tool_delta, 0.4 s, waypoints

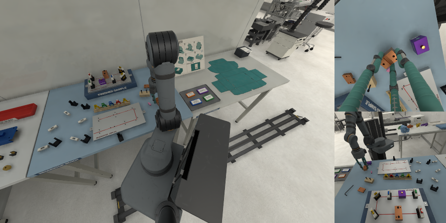R -60 615 531, 0 100 1, 58 1 -81, 43. Base. Camera 664, 0 81 58, 100 0 0

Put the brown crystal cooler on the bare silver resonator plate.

R358452486500499512491 B500500500
